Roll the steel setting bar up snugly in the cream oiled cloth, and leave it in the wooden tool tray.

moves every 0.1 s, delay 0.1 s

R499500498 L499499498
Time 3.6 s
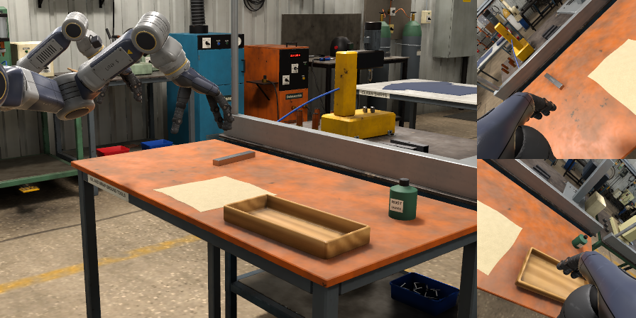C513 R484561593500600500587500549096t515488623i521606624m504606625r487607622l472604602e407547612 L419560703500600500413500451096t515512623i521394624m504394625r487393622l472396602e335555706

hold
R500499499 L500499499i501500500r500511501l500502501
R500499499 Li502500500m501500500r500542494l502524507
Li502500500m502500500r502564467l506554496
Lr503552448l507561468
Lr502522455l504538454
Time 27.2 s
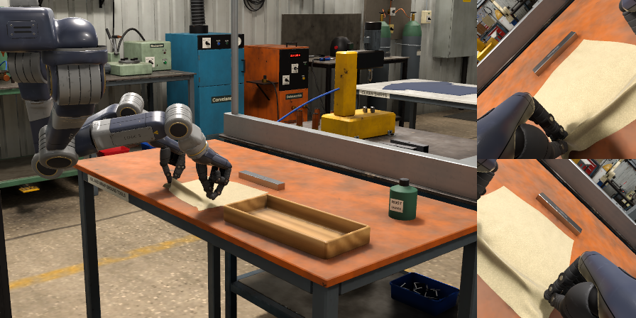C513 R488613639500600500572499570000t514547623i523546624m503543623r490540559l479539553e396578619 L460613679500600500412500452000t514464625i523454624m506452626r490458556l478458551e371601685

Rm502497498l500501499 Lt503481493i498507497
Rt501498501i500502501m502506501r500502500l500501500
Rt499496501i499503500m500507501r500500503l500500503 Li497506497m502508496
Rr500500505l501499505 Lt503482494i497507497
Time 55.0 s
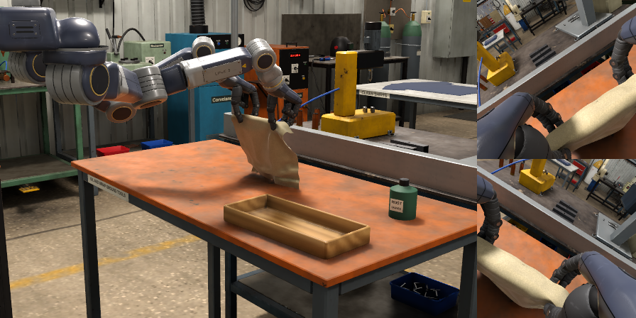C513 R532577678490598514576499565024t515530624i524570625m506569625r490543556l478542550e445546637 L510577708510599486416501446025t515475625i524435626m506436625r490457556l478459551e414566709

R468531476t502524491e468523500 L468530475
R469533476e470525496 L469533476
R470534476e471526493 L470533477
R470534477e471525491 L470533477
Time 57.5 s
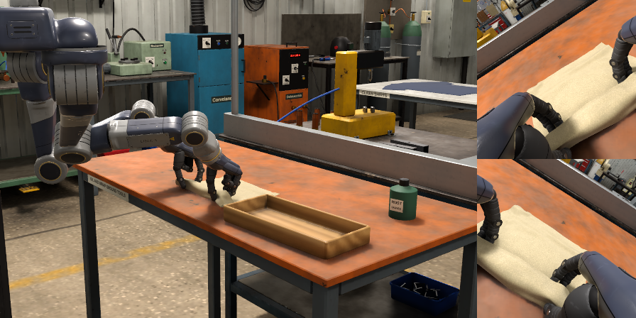C513 R493618649489598514576499565024t516531624i524570625m506569626r490543556l478542550e404576624 L471618680510598486416501446024t516475625i524435626m506436625r490457556l478459551e374603679

R499500499t500489500i500507500m500508500r500498505l501498505 Lt499505499i500490499m500488500r500503508
Rt499482500i500511500m500512500r500498506l501498508 L500500499t499513499i500485499m500485500r500502506l501502507
Rt499480500i500512500m500512500 Lt499516500i500485499m500485501
Rt500488500i500506500m500506500 Lt500511500i500492500m500492500r500500502
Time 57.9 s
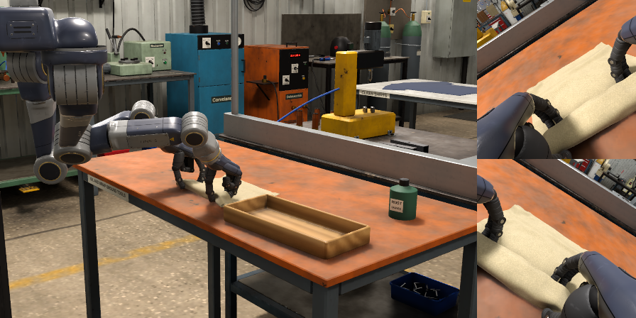C513 R493618649489598514576499565044t515519624i524578625m506578625r490541562l479539557e404576624 L471618680510598486416501446043t515482624i524423625m506423625r490459563l479460556e374604679

Rt500496500r500500502 Lt500503500m500497500r500500502l500500502
Lr500500502
Rt500501500r500500502 Lr500500502
hold
Rr500499501
R500499500r500499501 L500499500
R501498500 L501498500
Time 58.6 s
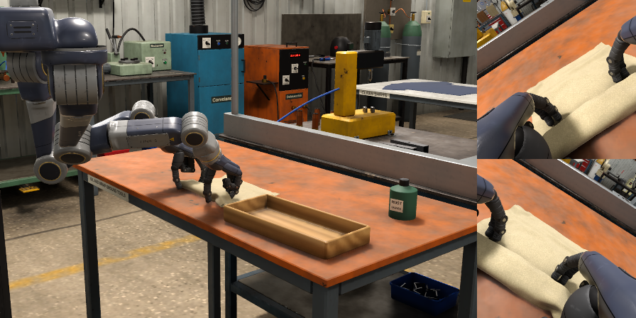C513 R493618649489598514576499565054t515512624i524582625m506582625r490541565l479540559e404576624 L471618680510598486416501446054t515488624i524418625m506418625r490460566l479461559e374604679

R502497500 L502497500
R502494501 L502494501
R501488501 L502488501e507495515
R503482501 L503481502e512492521
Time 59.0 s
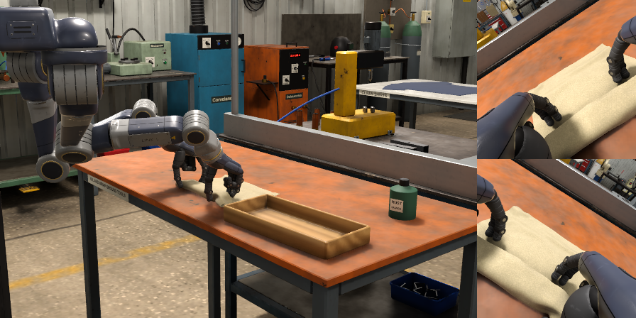C513 R494617650489598514576499565054t515512624i524582625m506582625r490540566l479540559e405576625 L472617680510599486416501446054t515488624i524418625m506418625r490460566l479461559e375603681

R507477502 L505476504501501500500
R514479506498500498500 L512479511502501501500
R526490511496499497500 L522491521504503503500
R536500514495499496500e530492510 L528500528506504504500
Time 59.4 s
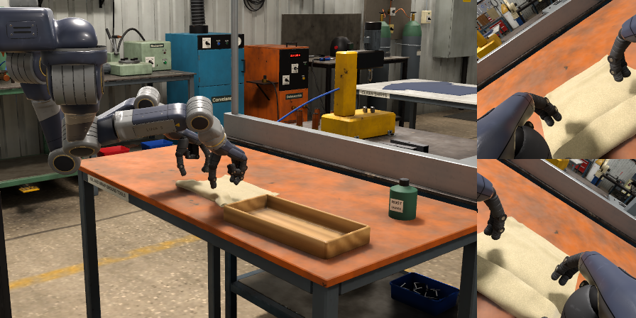C513 R498608652491599513576499565054t515512624i524581625m506582625r490540566l479540559e409572628 L475608683510599487415501447054t515488624i524418625m506418625r490460566l479461559e382598691

R539504515495499495500e532493508 L530503530506504503500
R539504516495498495500e532494505 L530504530506504503500
R538504515495498495500e533494503 L529504529506504503500
R531502511496499496500e526494502 L523502523505503502500
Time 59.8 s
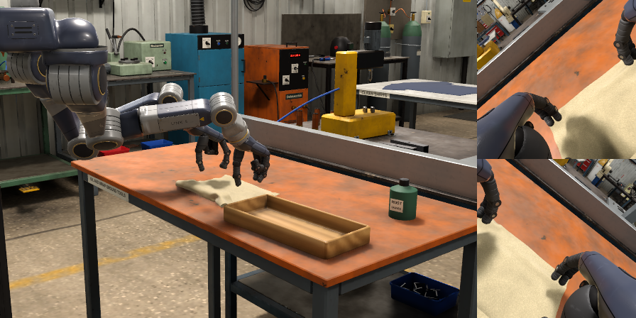C513 R517609659497600503574500567054t515512624i524581625m506582625r490540566l479540559e427568632 L490609699502600497411500453054t515488624i524418625m506418625r490460566l479461559e395587702

R515501505 L511501511503502501500
R502500501500500498500
hold
hold
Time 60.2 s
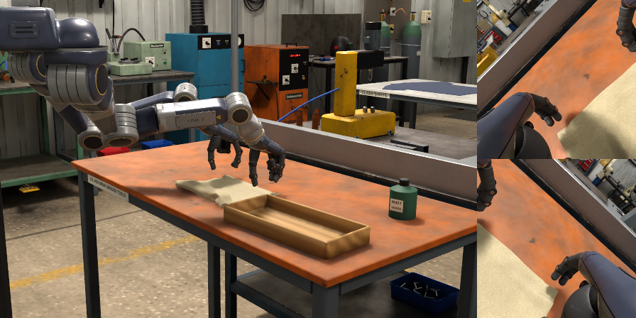C513 R524610662500600500574500567054t515512624i524581625m506582625r490540566l479540559e430568632 L495610704500600500410500456054t515488624i524418625m506418625r490460566l479461559e398585704

hold
L501500500
L501501500
R500500499
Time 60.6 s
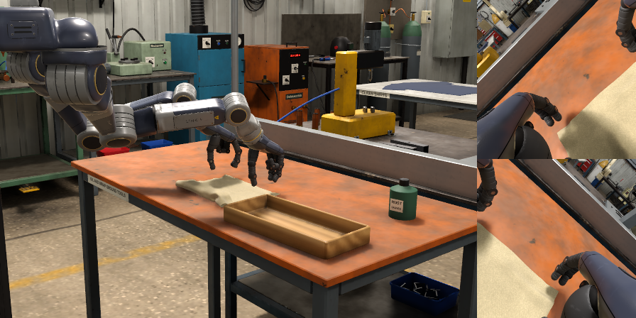C513 R523610662500600500574500567054t515512624i524581625m506582625r490540566l479540559e430568632 L495610704500600500410500456054t515488624i524418625m506418625r490460566l479461559e397585704

hold
hold
R497510498t500504500i500497500m500497500 L498509494500501500500t500496500i500503500m500503500
R496519498500499500500t500505500i500495500m500495500 L497518491500503500500t500495500i500505500m500505500
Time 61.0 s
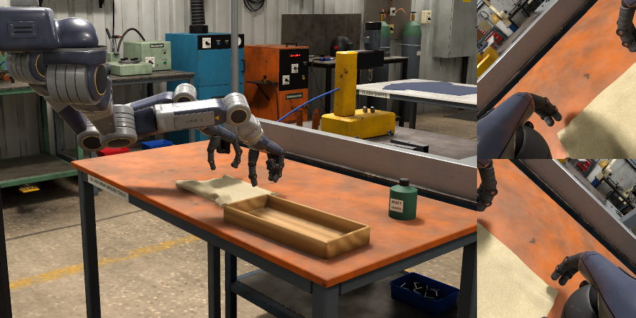C513 R523611662501600500574499567054t515512624i524581625m506581625r490540566l479540559e430568632 L495611704500600500410501456054t515488624i524418625m506418625r490460566l479461559e397585704

R497518498t500502500i500499500m500499500 L497518493i500505500
R499512499t500507500i500497500m500497500r500500499 L499512497t500496500i500502500m500501500
R499509499t500502500r500500501 L499509499t501489499i500505499m500504499r500500498l500500498
R499506499t500506500i500496500m500496500r499500500 L500506499t500498500i500502500m500501500r500501500l501500500
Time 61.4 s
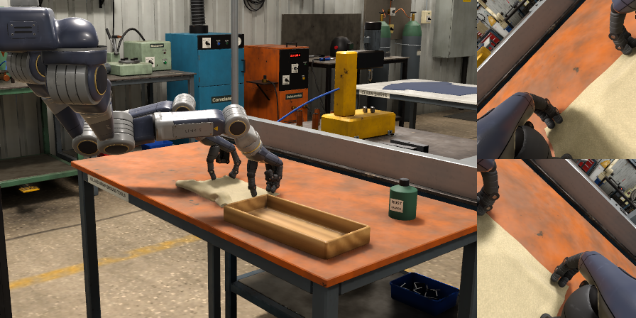C513 R522618661500600500573500568045t515518624i524578625m506578625r490540565l479540559e429572630 L494618701500600500409500458044t515482624i524423625m506423625r490460566l479461559e395588701

R499503499t500499500i500499500m500499500r500500501 L499503499t500495500i500504500m500504500r500500499l500500499
Rt500498500 Lt500496500i500504500m500504500r500500497l501500497
Rm500501500 Lt500497500l501500497
L500503500t500498500r500500497
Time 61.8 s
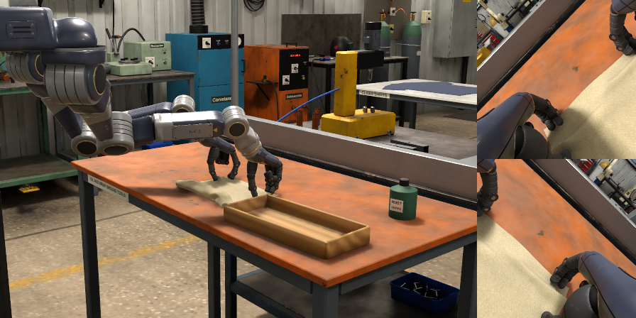C513 R522618662501600500573499568042t515519624i524575625m506575625r490540566l479540559e429572630 L494618701501600500409501458034t515477624i524428625m506427625r490460563l479461557e395589701

Rt501497501i500501500m500502501 Lt500499500r500499498l500499498
Rt501502501i500496500m500497501 Lt500498500i500502500m500501500r500499499l500499500
R498504498t500504500i500495500m500496500 L499503499t501490498i499505499m500505499l500499500
R497504497t500505500m500495500 L498503498t501482496i499509499m500508498r500499499l500500499
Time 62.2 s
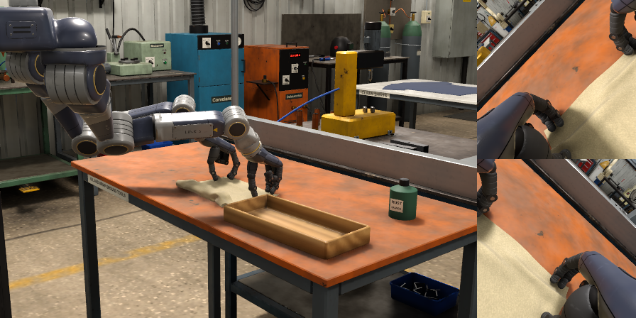C513 R522618662501600500573499568041t515518624i524574625m506575626r490540566l479540559e429572630 L494618701500600500409500458032t515477624i524430625m506429624r490459561l479460555e395589701

R496504497t500505500i500495500m500495500 L497503497t502479494i499510498m500510497r500499497l500500498
R496504497i500495500m500495500 L497503497t501484495i499508498m500508498
R496504497t501504500i500495500m500495500 L496502497t501491497i499506499m500507499r500499497l500499498
R496504497t501504500i500495500m500495500 L496501497t500495499i500505499l500499498
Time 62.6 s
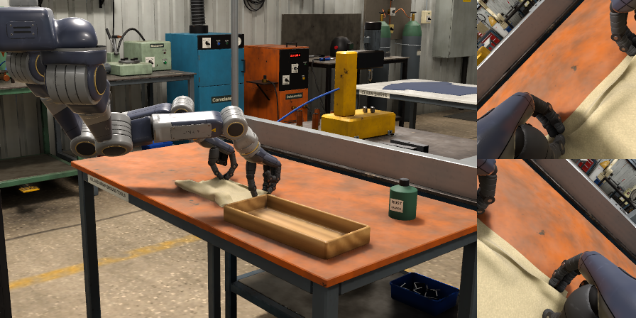C513 R521618661501600500573499568029t514523624i524568625m506568625r490540566l479540559e428573629 L493619701501600500409501458000t517456618i522441622m506440622r490458558l478460553e394589700

R496504497t502504500i500495500m500495500 L497501497t500497500i500504500m500504500r500499498e499499502
R496504498t502503500i500495500m500495500 L497501497t500496500i500504500m500504500l500499499
R496504498t502503500i500495500m500495500 L497501497t500495499i499505500m499504500
R496504497t501503500i500495500m500495500 L497502496t501493498i499506499m499505499
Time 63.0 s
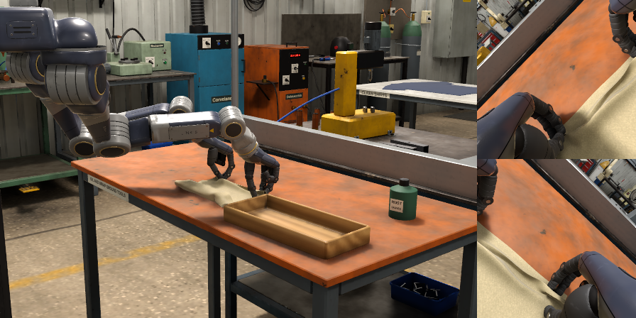C513 R520618661501600500573499568019t514528624i524562625m506562625r490540566l479540559e427573629 L492619700501600500409501458000t516454619i523444623m506444622r490457556l478458551e393590700

R496504497t501503501i500495500m500495500 L497502496t501492497i499507498
R495504497500500501500t501503501i500495500m500496500 L496502497i500507498m500505498
R495504497t501503500i500495500m500496500e497499501 L496502497t501491497i499508498m500505498
R495504498t501504500i500495500m500495500 L497502497
